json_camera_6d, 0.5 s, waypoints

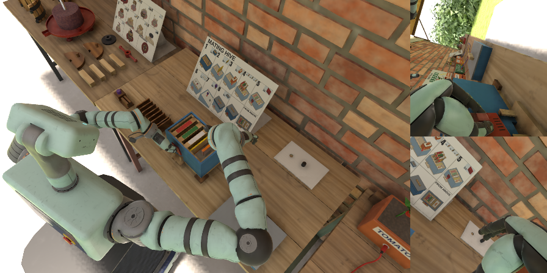R 125 39 938, 0 53 85, 82 -49 30, 81, tips 13 -10 103, 18 89 104, 3 90 105. L -133 52 1126, 45 31 84, -66 -51 55, 3, tips 13 -28 104, 13 -50 105, 6 -37 53. Base. Camera 1071, 0 -53 -85
{"right": {"position": [0.125, 0.039, 0.938], "rotation": [-0.575, -0.693, 0.435, 0.818, -0.488, 0.304], "gripper": 0.081, "thumb": [0.013, -0.010, 0.103], "index": [0.018, 0.089, 0.104], "middle": [0.003, 0.090, 0.105]}, "left": {"position": [-0.133, 0.052, 1.126], "rotation": [-0.601, 0.799, 0.023, -0.661, -0.512, 0.549], "gripper": 0.003, "thumb": [0.013, -0.028, 0.104], "index": [0.013, -0.050, 0.105], "middle": [0.006, -0.037, 0.053]}, "base": [0.000, 0.000, 0.000]}

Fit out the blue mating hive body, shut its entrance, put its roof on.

{"right": {"position": [0.125, 0.039, 0.938], "rotation": [-0.575, -0.693, 0.435, 0.818, -0.488, 0.304], "gripper": 0.081, "thumb": [0.013, -0.010, 0.103], "index": [0.018, 0.089, 0.104], "middle": [0.003, 0.090, 0.105]}, "left": {"position": [-0.132, 0.056, 1.132], "rotation": [-0.639, 0.768, 0.049, -0.671, -0.587, 0.454], "gripper": 0.000, "thumb": [0.014, -0.041, 0.100], "index": [0.015, -0.038, 0.101], "middle": [0.006, -0.037, 0.053]}, "base": [0.000, 0.000, 0.000]}
